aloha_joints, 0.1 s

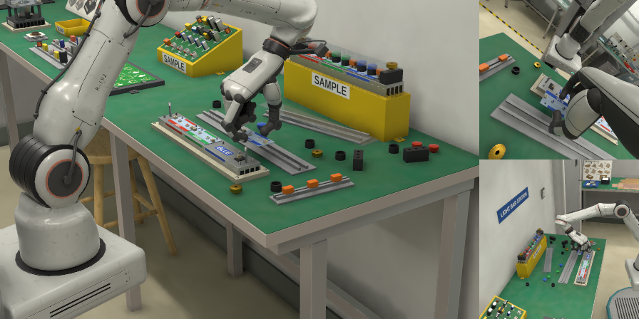R joints 6 30 79 -47 136 135, 539 -58 48, 1 0 -100, -98 22 -1, 18, tips 24 39 155, 24 94 156, 9 63 94, -14 59 84, -30 58 76. Torso joints 334. Base. Camera -604 -1176 688, 64 66 -39, 71 -71 -3
[0.107, 0.532, 1.375, -0.824, 2.379, 2.361, 0.13, 0.024, 0.039, 0.155, 0.024, 0.094, 0.156, 0.009, 0.063, 0.094, -0.014, 0.059, 0.084, -0.030, 0.058, 0.076, 0.334, 0.000, 0.000, 0.000]

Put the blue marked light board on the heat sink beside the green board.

[0.069, 0.436, 1.518, -0.749, 2.309, 2.450, 0.11, 0.024, 0.040, 0.154, 0.024, 0.093, 0.155, 0.009, 0.062, 0.095, -0.014, 0.059, 0.084, -0.030, 0.057, 0.076, 0.334, 0.000, 0.000, 0.000]
